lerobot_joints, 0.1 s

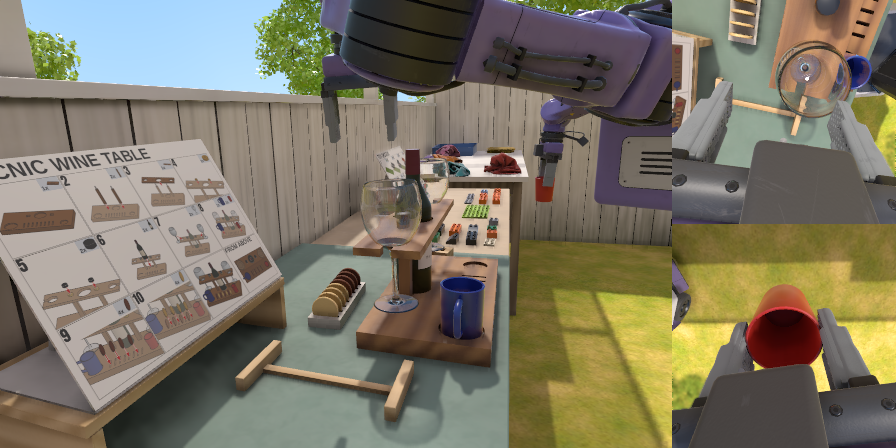R joints 113 64 38 54 -35 -81 -34, 521 -618 920, 7 6 -100, 60 -80 0, 56. L joints 112 78 90 117 -31 -118 22, 431 294 1126, 11 -18 -98, -87 -50 0, 84. Torso joints 770. Base. Camera -81 813 1153, 73 -64 -24, -67 -74 -5
{"right_j1.pos": 112.6, "right_j2.pos": 64.2, "right_j3.pos": 38.5, "right_j4.pos": 54.1, "right_j5.pos": -34.9, "right_j6.pos": -81.5, "right_j7.pos": -33.8, "right_grip.pos": 60, "left_j1.pos": 112.3, "left_j2.pos": 77.6, "left_j3.pos": 90.5, "left_j4.pos": 116.9, "left_j5.pos": -31.4, "left_j6.pos": -118.0, "left_j7.pos": 22.3, "left_grip.pos": 89, "t1.pos": 770.4, "forward.pos": 0.0, "left.pos": 0.0, "turn_left.pos": 0.0}

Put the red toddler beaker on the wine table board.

{"right_j1.pos": 112.4, "right_j2.pos": 63.7, "right_j3.pos": 38.5, "right_j4.pos": 53.9, "right_j5.pos": -34.7, "right_j6.pos": -81.5, "right_j7.pos": -33.6, "right_grip.pos": 57, "left_j1.pos": 112.3, "left_j2.pos": 77.8, "left_j3.pos": 90.5, "left_j4.pos": 116.7, "left_j5.pos": -31.5, "left_j6.pos": -118.0, "left_j7.pos": 21.9, "left_grip.pos": 89, "t1.pos": 770.4, "forward.pos": -3.8, "left.pos": 0.1, "turn_left.pos": -1.8}
